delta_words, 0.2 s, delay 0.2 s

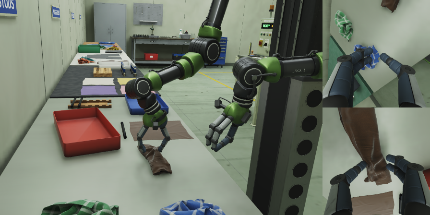R -17 450 975, -7 100 -1, -99 -7 -13, 45, tips 0 -31 146, 12 30 147, -12 31 147. L 176 346 786, -54 81 -25, 61 57 55, 17, tips 0 17 146, 12 -16 146, -12 -16 147. Base. Camera 1316, 1 29 96, 100 -4 0

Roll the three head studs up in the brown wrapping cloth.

R left 1 up 23 tipnear 2 ccw 2 tipleft 13 open 1t500500500i500500500m500500500 L right 0 tipaway 0 open 1t500500500i500499500m500500500 B500500500
